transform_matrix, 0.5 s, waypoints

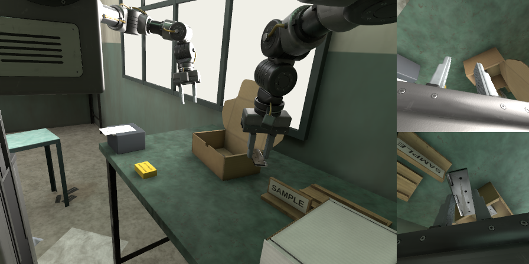R 511 -134 123, 8 15 -99, -89 46 0, 33. L 511 328 170, -1 -34 -94, 76 -62 22, 44. Base. Camera 95 -570 372, 44 84 -33, 89 -45 6
right matrix: -0.451 -0.889 0.079 0.511 -0.876 0.458 0.151 -0.134 -0.170 -0.002 -0.985 0.123; gripper: 0.033
left matrix: 0.655 0.755 -0.011 0.511 0.708 -0.619 -0.341 0.328 -0.264 0.215 -0.940 0.170; gripper: 0.044
base: 0.000 0.000 0.000

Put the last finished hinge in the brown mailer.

right matrix: -0.007 -1.000 0.001 0.522 -0.984 0.007 0.178 0.020 -0.178 0.001 -0.984 0.108; gripper: 0.001
left matrix: 0.655 0.755 -0.011 0.512 0.707 -0.619 -0.342 0.329 -0.265 0.216 -0.940 0.171
